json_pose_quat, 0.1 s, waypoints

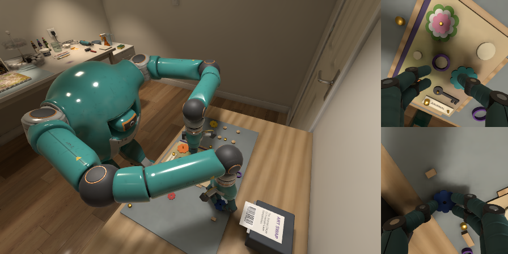R 631 -104 38, 0 0 -100, -91 42 0, 20, tips 0 -19 145, 12 18 146, -12 19 146. L 464 21 58, -4 2 -100, 48 -88 -4, 40, tips 0 29 145, 12 -29 146, -12 -29 147. Base. Camera 690 -394 641, -36 64 -67, 88 47 -3
{"right": {"position": [0.631, -0.104, 0.038], "rotation": [0.001, -0.536, 0.844, -0.001], "gripper": 0.020, "thumb": [0.000, -0.019, 0.145], "index": [0.012, 0.018, 0.146], "middle": [-0.012, 0.019, 0.146]}, "left": {"position": [0.464, 0.021, 0.058], "rotation": [0.016, -0.968, -0.248, 0.018], "gripper": 0.040, "thumb": [0.000, 0.029, 0.145], "index": [0.012, -0.029, 0.146], "middle": [-0.012, -0.029, 0.147]}, "base": [0.000, 0.000, 0.000]}

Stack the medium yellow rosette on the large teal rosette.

{"right": {"position": [0.589, -0.074, 0.057], "rotation": [0.002, -0.536, 0.844, -0.001], "gripper": 0.005, "thumb": [0.000, -0.015, 0.144], "index": [0.012, 0.017, 0.146], "middle": [-0.012, 0.017, 0.146]}, "left": {"position": [0.463, 0.120, 0.066], "rotation": [0.042, -0.967, -0.248, 0.046], "gripper": 0.038, "thumb": [0.000, 0.028, 0.145], "index": [0.012, -0.026, 0.146], "middle": [-0.012, -0.027, 0.146]}}
